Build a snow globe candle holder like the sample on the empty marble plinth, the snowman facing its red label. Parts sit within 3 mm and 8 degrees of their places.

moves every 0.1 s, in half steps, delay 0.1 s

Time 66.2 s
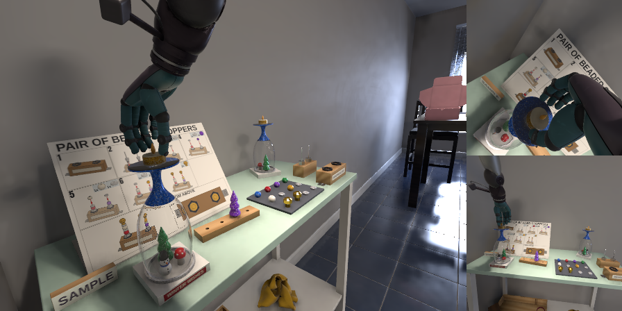C513 R462515342499600501413498549049t515515625i521579626m504579625r488579622l472581610e537395303

R542400473e548450403
R550412466
R549432469
R537456480
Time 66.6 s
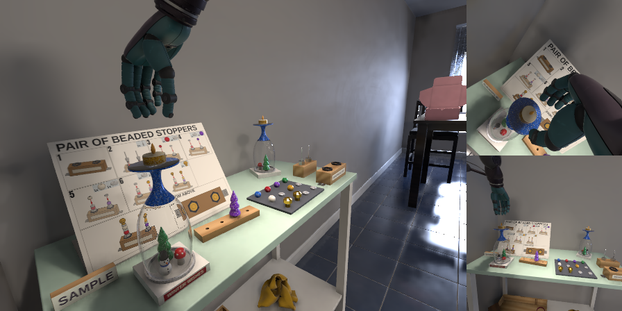C513 R468498338498600501413498549049t515515625i521579626m504579625r488579622l472581610e544387289

R522476489
hold
hold
hold
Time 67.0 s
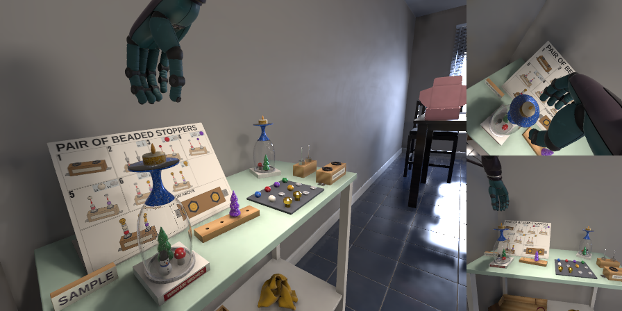C513 R471494336498600501413498549049t515515625i521579626m504579625r488579622l472581610e549384283

hold
hold
hold
hold
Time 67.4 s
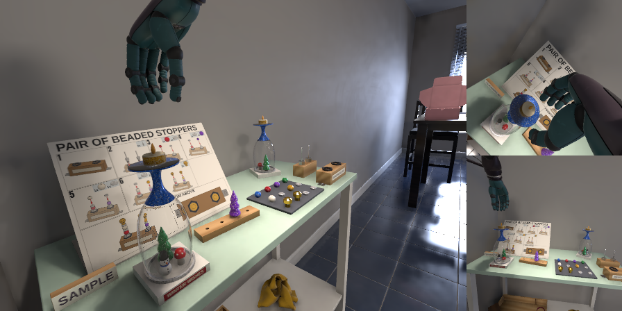C513 R471494336499600501413498549049t515515625i521579626m504579625r488579622l472581610e549384283

hold
hold
hold
hold
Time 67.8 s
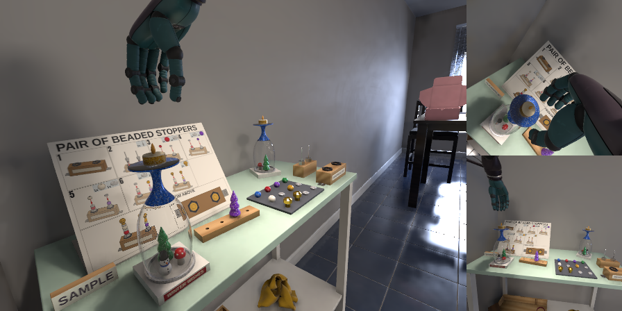C513 R471494336499600501413498549049t515515625i521579626m504579625r488579622l472581610e549384283

done
